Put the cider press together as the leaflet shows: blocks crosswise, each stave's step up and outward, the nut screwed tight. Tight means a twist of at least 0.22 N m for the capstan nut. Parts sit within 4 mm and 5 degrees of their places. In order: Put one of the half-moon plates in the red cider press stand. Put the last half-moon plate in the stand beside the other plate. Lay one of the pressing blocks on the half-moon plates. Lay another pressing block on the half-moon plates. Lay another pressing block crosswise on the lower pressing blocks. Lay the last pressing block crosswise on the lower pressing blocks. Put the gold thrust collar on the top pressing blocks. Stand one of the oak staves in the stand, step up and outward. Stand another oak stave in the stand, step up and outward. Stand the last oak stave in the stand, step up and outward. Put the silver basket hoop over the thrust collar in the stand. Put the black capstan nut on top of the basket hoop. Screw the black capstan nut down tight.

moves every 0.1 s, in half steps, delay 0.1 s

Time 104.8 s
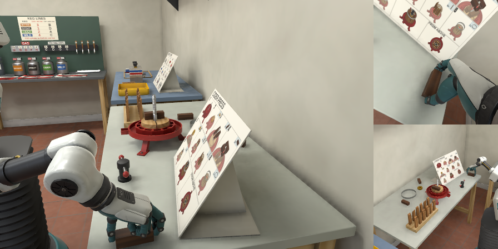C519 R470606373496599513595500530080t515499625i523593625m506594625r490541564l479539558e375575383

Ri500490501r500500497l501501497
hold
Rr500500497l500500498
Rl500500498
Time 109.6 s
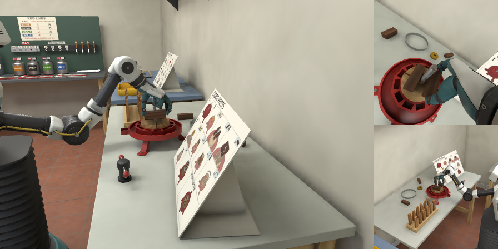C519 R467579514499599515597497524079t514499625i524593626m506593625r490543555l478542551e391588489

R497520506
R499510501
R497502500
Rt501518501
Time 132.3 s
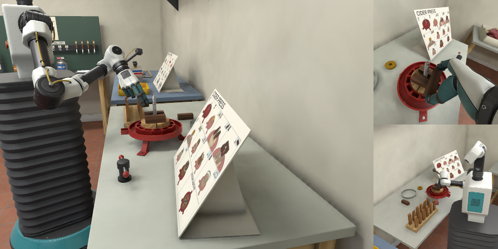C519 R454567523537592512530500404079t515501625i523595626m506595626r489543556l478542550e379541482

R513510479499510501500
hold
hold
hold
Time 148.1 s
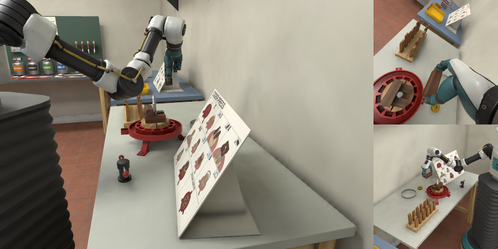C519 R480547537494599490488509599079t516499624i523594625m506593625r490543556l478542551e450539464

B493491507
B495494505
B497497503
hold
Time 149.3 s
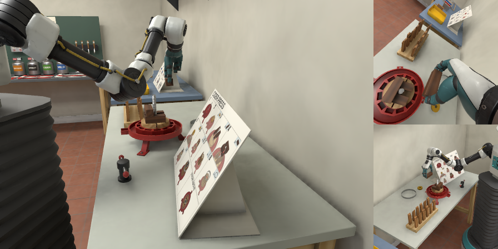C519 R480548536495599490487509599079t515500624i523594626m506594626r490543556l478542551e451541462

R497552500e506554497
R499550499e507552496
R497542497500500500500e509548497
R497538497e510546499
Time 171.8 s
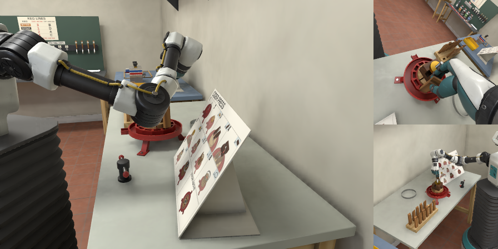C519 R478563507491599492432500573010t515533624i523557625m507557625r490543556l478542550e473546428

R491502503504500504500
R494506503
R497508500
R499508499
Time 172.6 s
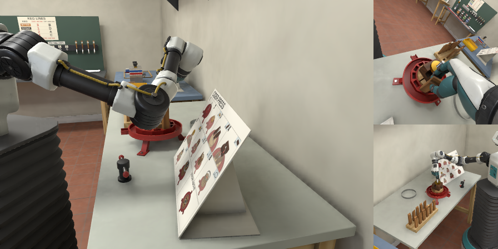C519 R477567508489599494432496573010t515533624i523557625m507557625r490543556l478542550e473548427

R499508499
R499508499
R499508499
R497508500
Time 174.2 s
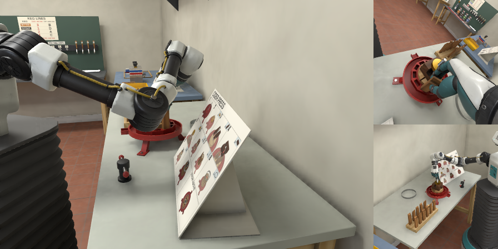C519 R478569508488599493432497573011t515531624i524558626m507557626r490543556l478542550e472549427

R497444500500502500500t500491500i500511500m500512500r500499502l500499501
R496430501500506500500t500487500i500515500m500516500r500499504l500499503
R493434507500514500500t500492500m500512500r500497504l501498506
R490446512500524497500i500506500r500499505
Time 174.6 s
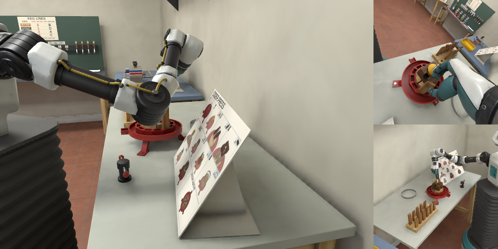C519 R477558508488599494434497575035t515521624i524571626m507571626r490542558l478541553e474545429

R488458519500532497500l500499502
R485466522500536497500r500500502l500500502
R485472522501538499500r500500502
R485478519503536497500r500500502
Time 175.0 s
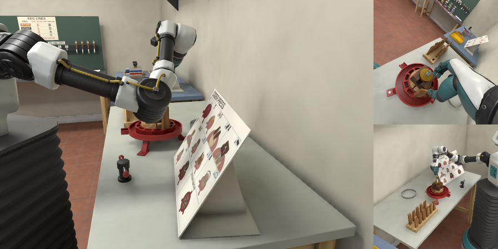C519 R475550513488599497456497590040t515519624i524574626m507574626r490540563l478539557e474543429

R490484515502526496500r500500502l500500502
R493488510500518497500r500500502
R494492506r500500502
Rl501500501
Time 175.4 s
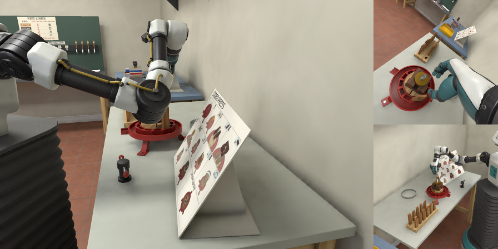C519 R474548516490599499469498595040t515519624i524574626m507574626r490540565l478539559e474544429

R497498500500500500500
hold
hold
B502504498
B505512495
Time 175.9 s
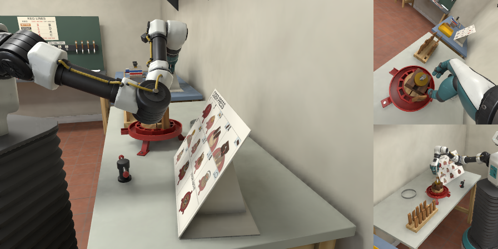C519 R474548516489599499469498595040t515519624i524574626m507574626r490540566l479539560e474545430

B509521490
R490494504 B513529486
B517537483
B520544480
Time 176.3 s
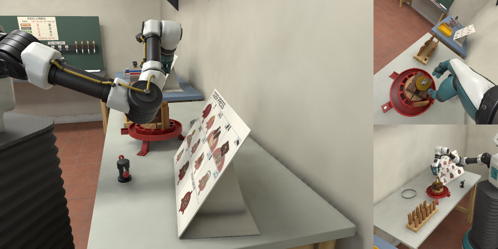C519 R469547518490599500472498596040t515519624i524574626m507574626r490540566l479539560e467545432

B523550476
B526556473
B528560471
B529563470
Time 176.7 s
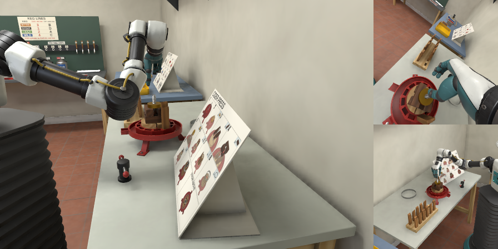C519 R456547527490599500480498598040t515519624i524574626m507574626r490540566l479539560e446545442

B530566469
B531567469
B531566468
B530564469
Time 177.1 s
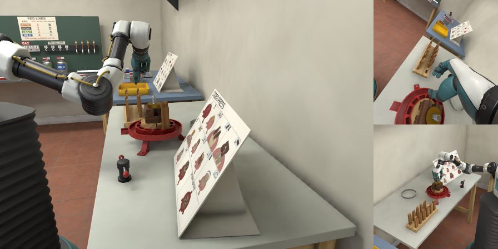C519 R444547537490599501488498599040t515519624i524574626m507574626r490540566l479539560e430545451

B529562471
B528559472
B525554474
B522548477
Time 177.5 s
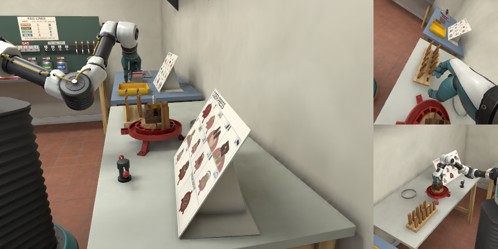C519 R431548550490599502497498600040t515519624i524574626m507574626r490540566l479539560e407544466

B519541481
B515533484
B511526488
B507518492
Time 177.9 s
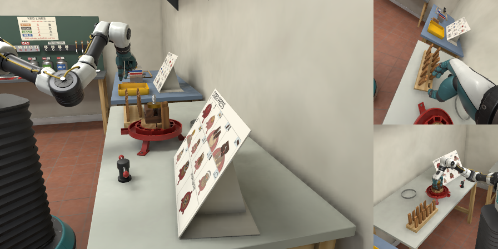C519 R425548556490599502502498600040t515519624i524574626m507574626r490540566l479539560e398544473

B504509496
hold
hold
hold
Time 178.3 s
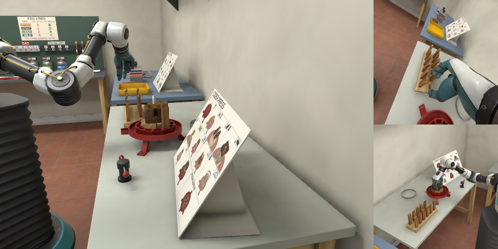C519 R424548557490599503503498600040t515519624i524574626m507574626r490540566l479539560e395544475

hold
hold
hold
hold
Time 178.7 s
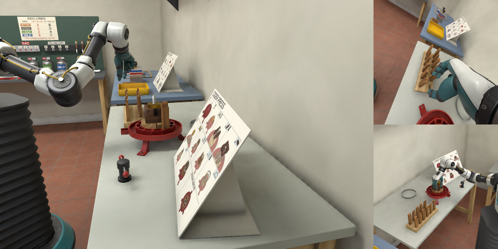C519 R424548557490599503503498600040t515519624i524574626m507574626r490540566l479539560e395545476

hold
R497500503500506500500
R496504510499514499500
R494510517500524497500
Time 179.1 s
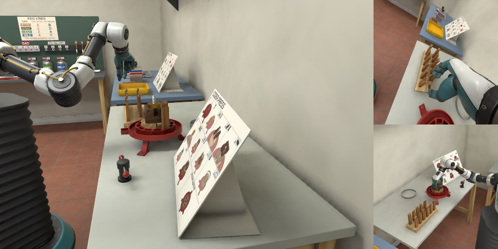C519 R424548558490599503506498600040t515519624i524574626m507574626r490540566l479539560e395545476

R494514522500530497500
R495518524500536497500
R495520527497538497500
R495520527497538497500
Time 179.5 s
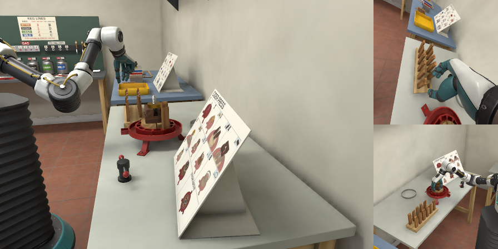C519 R424552562492600504528498596040t515519624i524574626m507574626r490540566l479539560e393551479

R494518528497538497500
R495518527499538496500
R495518527499538496500
R494520525497540497500
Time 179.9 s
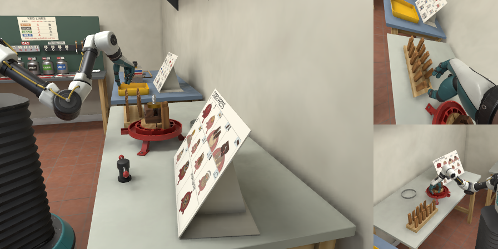C519 R423557568496600505555498583040t515519624i524574626m507574626r490540566l479539560e384567498

R494520525496540498500
R494520525494538497500
R495520527494538497500
R495520527494538497500
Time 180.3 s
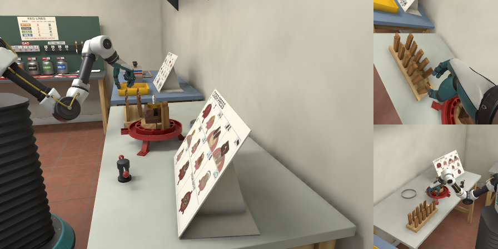C519 R423562574498600504576499564040t515519624i524574626m507574626r490540566l479539560e372575518

R495520527496538498500
R495522527496538498500
R497524525496538498500
R495524524496536498500
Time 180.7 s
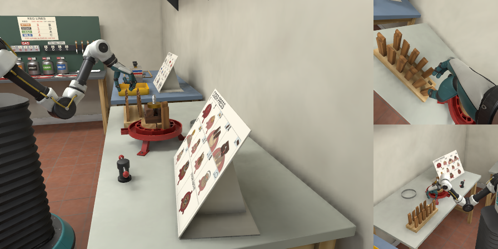C519 R422567579499600502591500541040t515519624i524574626m507574626r490540566l479539560e360576533

R494522522497532497500
R495520518497524497500
R497516511497516497500
R498508504499508499500
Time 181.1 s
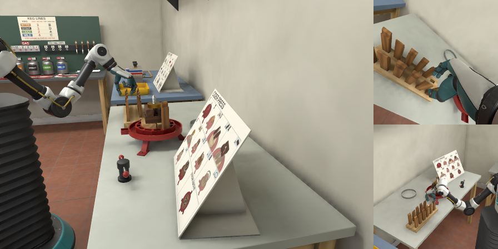C519 R422572583500600500597500524040t515519624i524574626m507574626r490540566l479539560e353576538

hold
R497498500500500500500
hold
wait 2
R497516500t500512500i500488500m500487500
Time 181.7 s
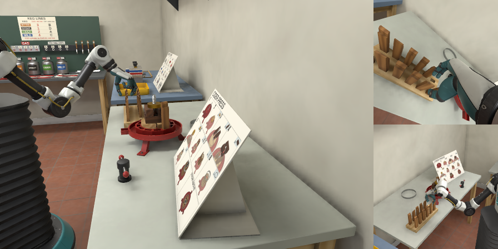C519 R422573583500600500597500523040t515519624i524574626m507574626r490540566l479539560e353577539

R497536500500502500500
R497544500t500511500i500486499m500487499
R497538500t500508500i500493499
R497520500t500502500i500496500m500496500
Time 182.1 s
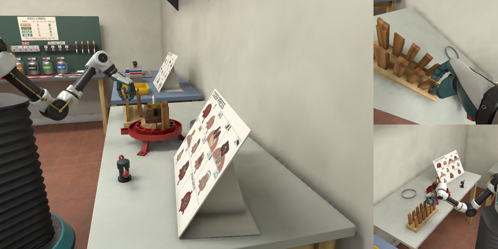C519 R422581583500600500598500522012t515532624i524559625m507560625r490540566l479539560e350580535

R497506500t500499500i500501500m499500500
Rt500504498i499498499m499498499r500500499l500500499
Rt501510497i499496498m499496498r500500497l500500497
Rt501512496i499494498m500495497
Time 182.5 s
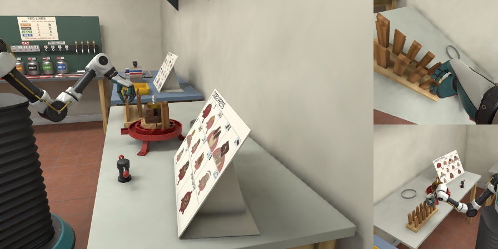C519 R422582583500600500598500522011t515533624i523559625m506559625r490540565l479539558e350580535

Rm500495498r500500497l501500497
Rm500495498r500500497l501501498
Rt501510497l501501498
Rr500500497l500500498
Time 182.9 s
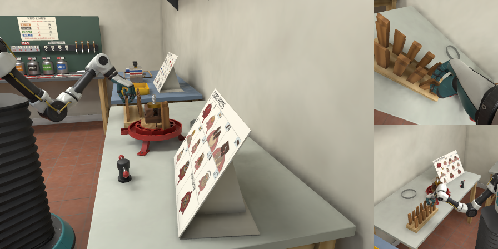C519 R422582583500600500598500522010t515534624i524558625m506558625r490540561l479540555e350580535

R497494500l500500498
R497478500r500501497l500500498
R497460500
R500448500r500501498l500501498
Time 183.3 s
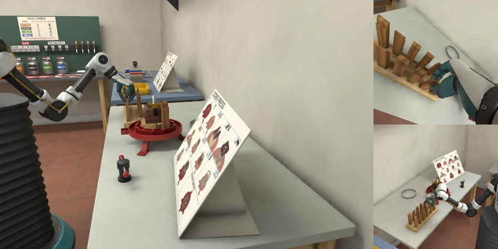C519 R422578583500600500598500522010t515534624i524558625m506558625r490541558l479540553e351579536

R507450499
R528458495501504499500r499501498
R547468488503508500500
R550470469500514500500
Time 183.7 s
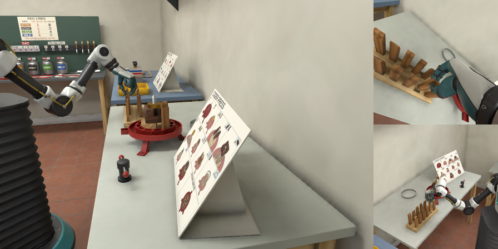C519 R426571583500600501598499520010t515534624i524558625m506558625r490542556l478541551e355576538

R545466449500518500500
R548466435500520500500
R561466428501520501500
R577474430501518501500
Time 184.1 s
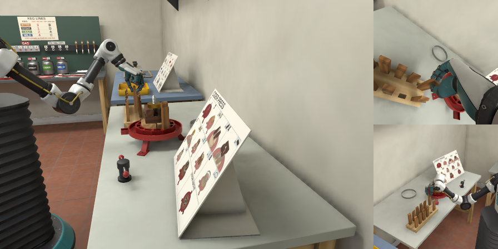C519 R439565570499600501600500506010t515534624i524558625m506558625r490542556l478541551e370570530

R587480434504516499500
R589482437504516499500
R589480437506514497500
R587480437506514497500
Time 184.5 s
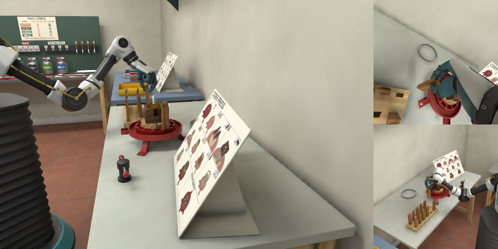C519 R458562557500600504600501495010t515534624i524558625m506558625r490542556l478541551e384563518

R585480439506514497500
R584482440506514497500
R579482441503514497500
R561482437500512497500
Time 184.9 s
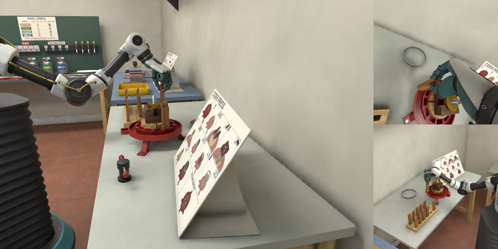C519 R476559544501600508599500485010t515534624i524558625m506558625r490542556l478541551e392554511

R543482429497512497500
R532484415494514500500
R528486405493514501500
R517500407492512500500
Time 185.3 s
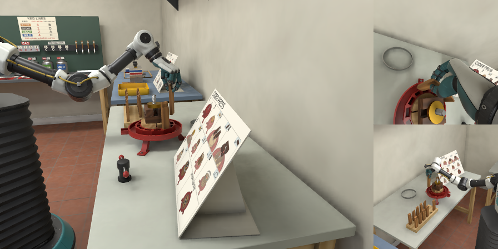C519 R484556528501600505597500476010t515534624i524558625m506558625r490542556l478541551e396548503

R502518418492510500500t500510497i499494498r500501500l500501500
R492528445494506503500
R488526470497504503500
R490516490
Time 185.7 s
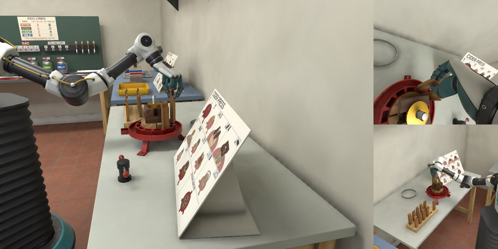C519 R485561515500600501596500471010t515534624i524558625m506558625r490543556l478542551e396549493

hold
hold
hold
R492496500
R489498503
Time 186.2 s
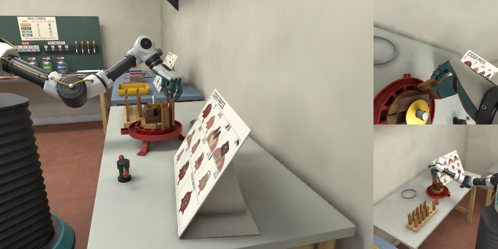C519 R484562515500600500596500471010t515534624i524558625m506558625r490543556l478542551e395551491

R489500503
R493504501
R496506501
R497508500
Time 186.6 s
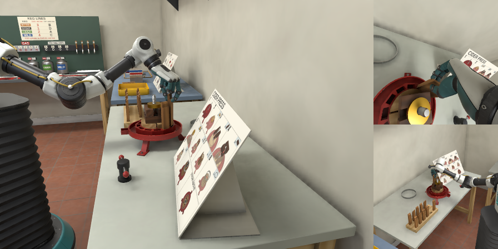C519 R483564515500600500596500471010t515534624i524558625m506558625r490543556l478542551e394552490

R497508500
R496508498
R494508500
R494508500500500497500
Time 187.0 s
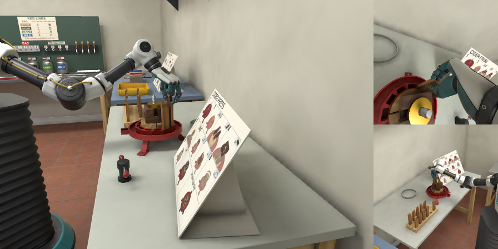C519 R483566515500600500596500471010t515534624i524558625m506558625r490543556l478542551e394553489

R497506500
R497506500
R497506500
R496508498
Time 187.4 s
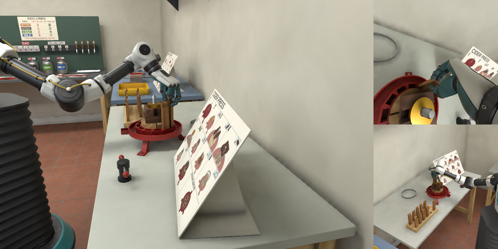C519 R483568515501600500596499471010t515534624i524558625m506558625r490543556l478542551e393554488

R496504498
hold
hold
R497494500t500506498i499497499m500496498
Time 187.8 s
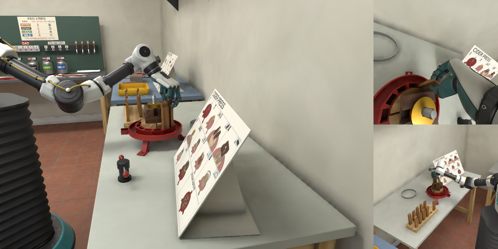C519 R483570515501600500596499471010t515534624i524558625m506558625r490543556l478542551e393554488

R497490500t500501500i500499500m500499500
R497474500t500498500i500502500m500502500
R497458500t500497500i500504500m500504500
R494442503t500492500i500509500m500510500r500499501l500499501
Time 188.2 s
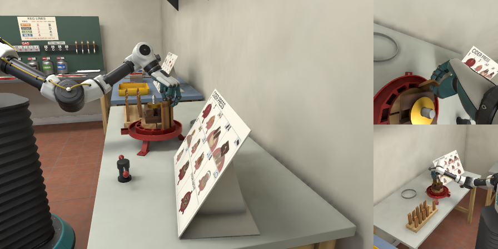C519 R483567515501600500596499471013t515532624i524559625m506560625r490543556l478542551e393554488

R490440510500498500500t500488500i500513500m500513500r500498504l500500503
R475452535500492500500t500491500r500499503l500499504
R459470561500486500500r500499507l501498506
R446490582500482500500l501498504
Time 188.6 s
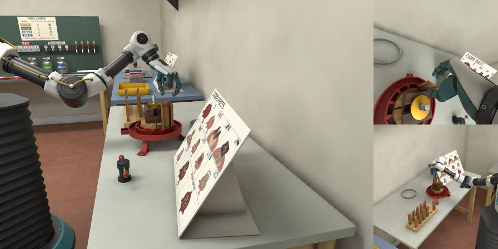C519 R479557522501600500597499476037t514521624i524573625m506573625r490541561l478541556e394552494

R438504592499480501500i500501501l500500502
R435514597499480501500t501499501r500500502l500500501
R435518600500480500500r500500502
R435518597500480500500l501499502
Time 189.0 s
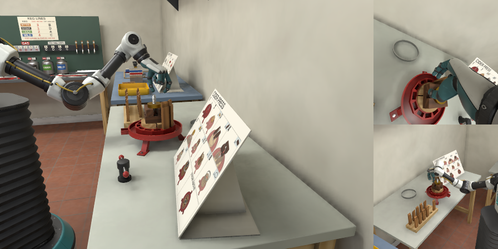C519 R468559539501600500599499488039t515520624i524574626m506573625r490540565l478540558e391557503

R435520597501478501500
R437518596501478501500
R438520597500480500500
R437520599500480500500
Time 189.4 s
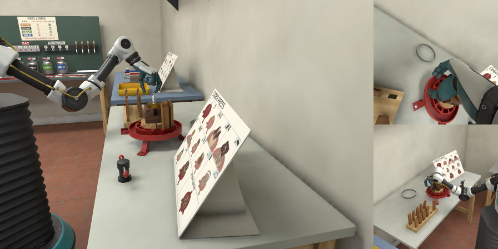C519 R455564559500600500600500503039t515520625i524574626m506573625r490540566l479539560e382565518

R437522596500480500500
R438522592500480500500
R444524583501482501500
R457522563501486501500
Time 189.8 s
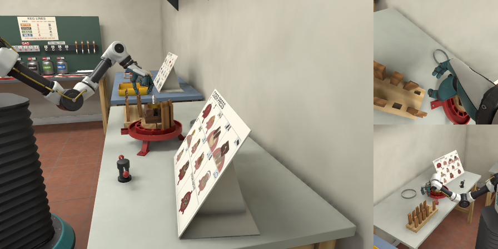C519 R443569579500600500599500517039t515520625i524574626m506573625r490540566l479539560e371568533

R471518542500490500500
R485510519
hold
hold
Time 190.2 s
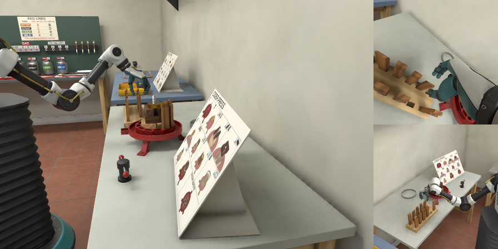C519 R438573587500600500597500523039t515520625i524574626m506573625r490540566l479539560e364570539

hold
R497516500t500507500i500493500m500495501
R497536500t500513500i500487500m500489501
R497546500t500513499i500486499m500488500
R497536500t500504499i500497499m500496499
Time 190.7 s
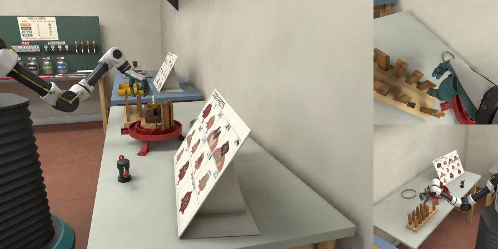C519 R438578587500600500597500522022t515528625i524565626m506566626r490540566l479539560e363572536

R497520500t500505499i500497499m500497499r500500499l500500499
Rt500502500i500497500m500495500l501500500
Ri500496500m500496500r500499500l501500500
Rt500499500i500501500m500501500
